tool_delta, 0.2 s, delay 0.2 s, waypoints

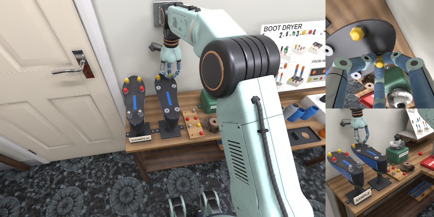R 35 446 554, 1 100 0, 82 -1 57, 12, tips 0 -14 146, 12 6 146, -12 6 147. Base. Head -9 52. Camera 647, 0 79 62, 100 0 0

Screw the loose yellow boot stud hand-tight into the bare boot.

R501500499500500493502t500498500i502501500m498501500 B500500500
